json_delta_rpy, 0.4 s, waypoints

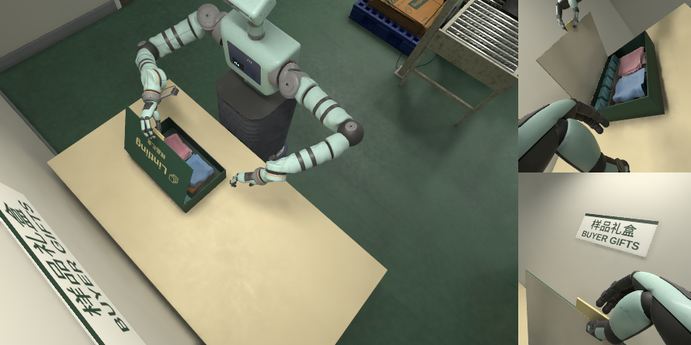R 583 24 322, 32 63 -71, 80 23 56, 20, tips 13 23 104, 18 55 105, 3 56 105. L 453 338 167, 6 -6 -100, -66 75 -8, 49, tips 13 -8 105, 18 -70 105, 3 -70 105. Base. Camera 782 624 1257, -34 -23 -91, -68 73 7

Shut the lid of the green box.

{"right": {"position": {"x": -96.4, "y": -0.4, "z": -60.2}, "rotation": {"roll": -3.9, "pitch": -7.6, "yaw": 6.7}, "thumb": {"thumb_x": 0.1, "thumb_y": -0.1, "thumb_z": 0.0}, "index": {"index_x": 0.0, "index_y": -0.8, "index_z": -0.6}, "middle": {"middle_x": 0.0, "middle_y": 0.4, "middle_z": -0.5}}, "left": {"position": {"x": 0.0, "y": 0.0, "z": 0.1}, "thumb": {"thumb_x": 0.2, "thumb_y": -0.2, "thumb_z": 0.0}, "index": {"index_x": 0.0, "index_y": -0.2, "index_z": 0.0}, "middle": {"middle_x": 0.0, "middle_y": 0.4, "middle_z": 0.0}}}
